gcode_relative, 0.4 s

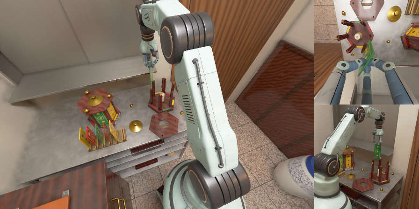R 578 -155 332, -3 -3 -100, 70 71 -4, 0, tips 0 -11 146, 6 4 145, -5 4 146. Base. Head -34 51. Camera 32 167 756, 52 -35 -78, -56 -83 0

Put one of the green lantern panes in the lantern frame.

G91 G1 X-0.8 Y0.3 Z-6.2 A0.6 B0.8 C0.0 S0.0
